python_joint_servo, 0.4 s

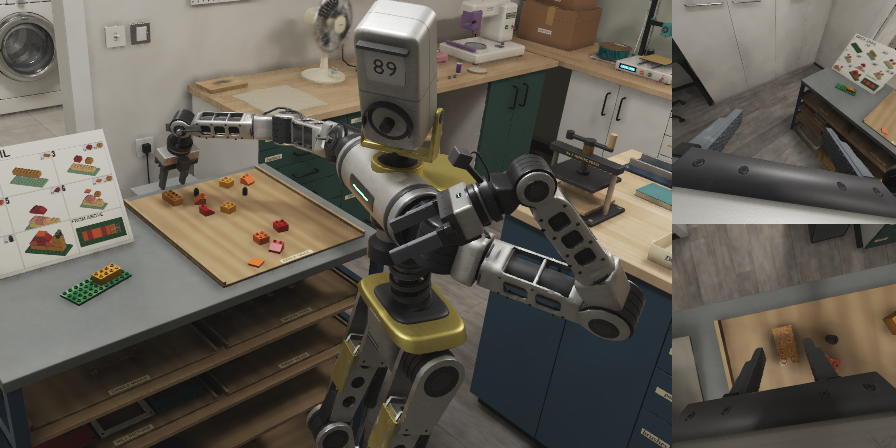R joints 24 77 -22 56 -114 71 44, 368 -724 71, 12 -30 -95, -93 -36 0, 53. L joints 101 132 -35 132 -40 79 -10, 202 344 453, 80 -30 -52, -42 -90 -13, 110. Torso joints 464. Base. Camera 663 1190 985, -34 -81 -47, -93 35 7
right.servo_j([0.422, 1.337, -0.389, 0.984, -1.996, 1.242, 0.762])
right.gripper.move(0.053)
left.servo_j([1.758, 2.308, -0.609, 2.300, -0.691, 1.384, -0.182])
left.gripper.move(0.110)
torso.move(0.464)
base.move(0.000, 0.000, 0.000)

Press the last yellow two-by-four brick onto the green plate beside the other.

right.servo_j([0.422, 1.327, -0.394, 0.975, -2.006, 1.229, 0.762])
left.servo_j([1.757, 2.308, -0.608, 2.300, -0.691, 1.384, -0.182])
